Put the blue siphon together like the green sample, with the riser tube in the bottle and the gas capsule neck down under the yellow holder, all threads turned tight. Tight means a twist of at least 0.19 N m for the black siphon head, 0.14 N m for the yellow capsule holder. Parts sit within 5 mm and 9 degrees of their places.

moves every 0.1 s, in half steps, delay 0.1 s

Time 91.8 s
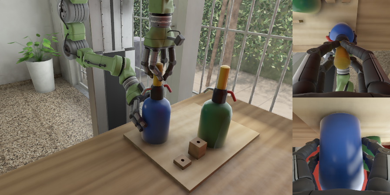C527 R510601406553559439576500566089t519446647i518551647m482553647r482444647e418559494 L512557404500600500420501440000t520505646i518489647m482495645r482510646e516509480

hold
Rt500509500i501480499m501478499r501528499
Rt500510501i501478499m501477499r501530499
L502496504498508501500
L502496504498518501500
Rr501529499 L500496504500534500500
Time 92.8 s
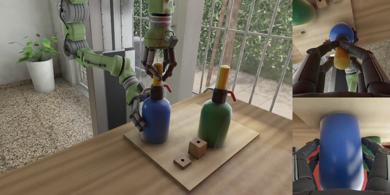C527 R510601406553559439576500565089t518446648i518551647m482553647r482444647e418559495 L512557404500600500404500471000t520504645i518489647m482495645r482513647e516508480

L499498503500526500500e501502502
L499498503500520500500
Re502500499 L500498504500516500500e499508498
hold
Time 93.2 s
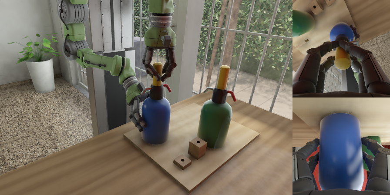C527 R510601406553559439576500565089t518446648i518551647m482553647r482444647e418559495 L512557404500600501401500489000t520502645i518489647m482494645r482513648e516509480

hold
hold
L501498502500510500500
L501498502500518500500
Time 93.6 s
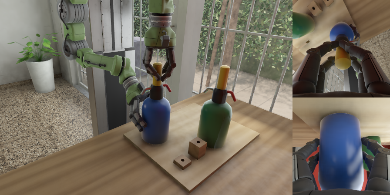C527 R510601406553559439576500565089t518446648i518551647m482553647r482444647e418559495 L512557404500600501400500492000t520502645i518489647m482495645r482513648e516509480

L499498503500526500500
L499496503498534501500t498508502r500497499
L499496503498532501500
L499498503500526500500t498505502i500503499m500497501r500495499
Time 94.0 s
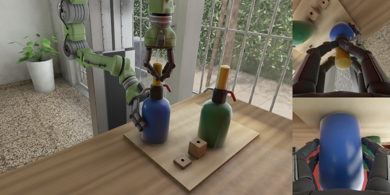C527 R510601406553559439576500565089t518446648i518551647m482553647r482444647e418559495 L512557404500600500401500512000t520503645i518489647m482494646r482513648e516508480

L499498503500520500500
L501498502500516500500
hold
hold
